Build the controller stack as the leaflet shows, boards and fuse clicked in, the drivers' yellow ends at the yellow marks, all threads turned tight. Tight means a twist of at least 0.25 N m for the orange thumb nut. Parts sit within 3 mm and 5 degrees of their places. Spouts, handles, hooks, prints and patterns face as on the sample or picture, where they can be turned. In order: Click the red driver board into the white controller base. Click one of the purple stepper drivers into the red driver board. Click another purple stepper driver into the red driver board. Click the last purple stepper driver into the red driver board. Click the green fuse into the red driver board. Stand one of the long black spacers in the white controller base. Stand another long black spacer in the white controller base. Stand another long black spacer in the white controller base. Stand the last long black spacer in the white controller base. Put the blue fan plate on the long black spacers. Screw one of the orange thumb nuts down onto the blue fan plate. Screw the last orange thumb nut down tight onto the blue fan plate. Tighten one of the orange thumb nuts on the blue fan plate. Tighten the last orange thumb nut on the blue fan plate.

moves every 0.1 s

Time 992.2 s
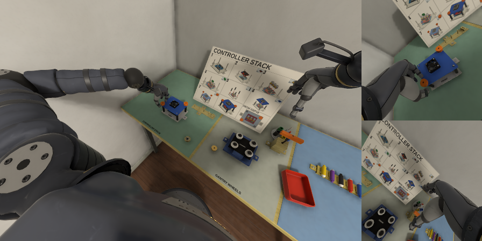C553 R591566319500600500545500589096t515488623i521606624m504606625r487607622l472604602e630553244 L477615365500600499438499421020t515478624i515429625m507457574r490460566l478461559e390550313 E527553

hold
hold
hold
L499501500503500498500t500496500i501505500
L498501499505500496500
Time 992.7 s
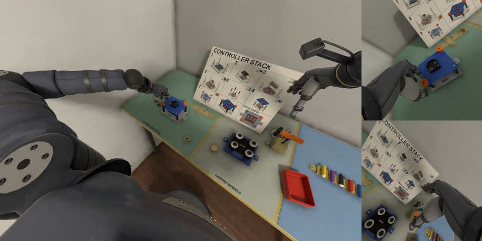C553 R591566319500600500545500589096t515488623i521606624m504606625r487607622l472604602e630553244 L477615365501600501438501421019t515477624i515429625m507457574r490460566l478461559e390551312 E527553

L498501498505500496500i500505500
L499500498504500497500t500497500i500505500
L500500500502501498500t500497500i500504500
L500500500501502499500i500505500
